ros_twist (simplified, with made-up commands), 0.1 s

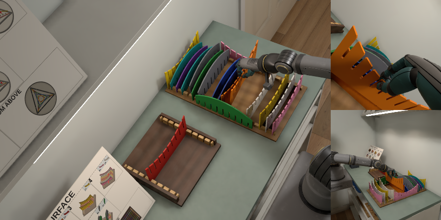R 480 -266 141, 28 -3 -96, 96 1 28, 0, tips 13 32 104, 19 43 105, 4 45 105. Base. Camera 10 623 1453, 40 -40 -83, -83 -55 -14

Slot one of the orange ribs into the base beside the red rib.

twist: {linear: {x: 0.010, y: 0.032, z: 0.204}, angular: {x: -0.04, y: 0.26, z: 0.00}}
gripper: {position: 0.000}
thumb: {thumb_x: 0.000, thumb_y: 0.000, thumb_z: 0.000}
index: {index_x: 0.000, index_y: 0.000, index_z: 0.000}
middle: {middle_x: 0.000, middle_y: 0.000, middle_z: 0.000}
cmd_vel: {linear: {x: 0.000, y: 0.000}, angular: {z: 0.00}}
